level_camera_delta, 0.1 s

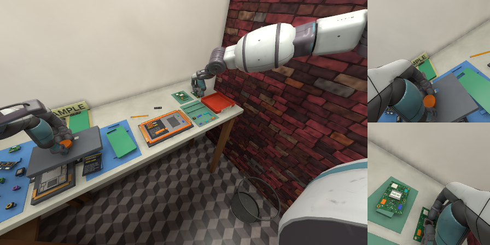R 85 425 686, 1 100 -1, -44 1 90, 5, tips 24 39 134, 27 74 136, 8 56 79. L -360 309 224, 1 100 3, 53 2 -85, 28, tips 21 -35 154, 34 -83 155, 9 -83 154. Base. Camera 427, 0 70 71, 100 0 0

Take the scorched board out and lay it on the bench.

R500502500501500500495t501512495i502489494m500500500 L500500500500500500484t501491498i499506499m500504499 B500500500
